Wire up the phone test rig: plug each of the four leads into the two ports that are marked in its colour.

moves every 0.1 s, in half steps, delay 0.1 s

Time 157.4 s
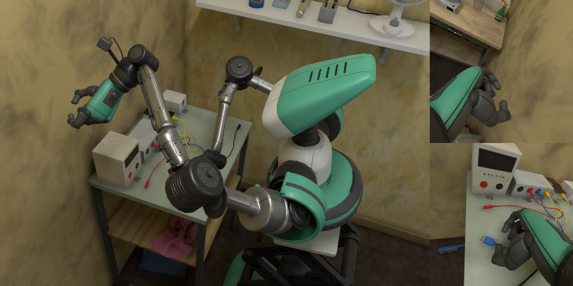C543 R482767477476595481436499577015t517526607i518568608m506543574r490540566l478539559e533686540 L423655438415546524505461592014t517473607i517433608m506456574r490460566l478461560e501656383

R491540489
R491536489
R492528494
R495520496
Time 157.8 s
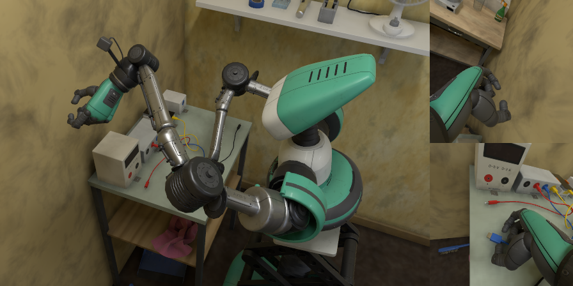C543 R481774475475595481436498577015t517526607i518568608m506543574r490540566l478539559e530691537 L423655438415546524505461592014t517473607i517433608m506456574r490460566l478461560e501656383

R497514497
hold
Ri499500500
hold
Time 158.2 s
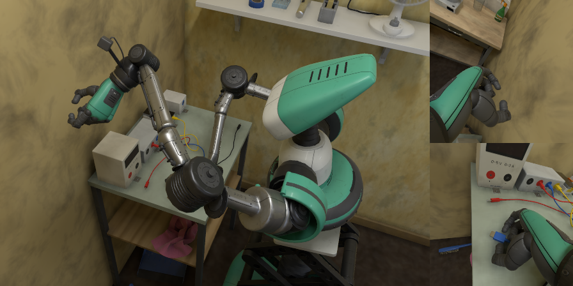C543 R480777475475595481436498577015t517526606i518568608m506543574r490540566l478539559e530693536 L423654438415546524505461592014t517473607i517433608m506456574r490460566l478461560e501656384

hold
Rt500502501i500497500
Rt500504501i500495501
Ri501495500
Ri501495500
